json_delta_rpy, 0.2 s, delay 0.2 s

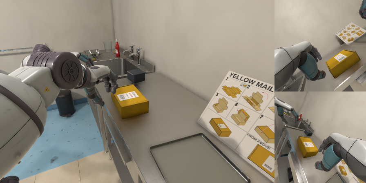R 673 -231 250, 27 25 -93, 69 62 37, 44, tips 22 26 154, 30 90 154, 6 90 154. L 654 176 212, 56 -13 -82, -79 19 -58, 50, tips 21 -23 153, 30 -93 154, 6 -93 155. Base. Camera 579 -737 523, 36 81 -46, 91 -41 -2

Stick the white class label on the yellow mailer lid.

{"done": true}
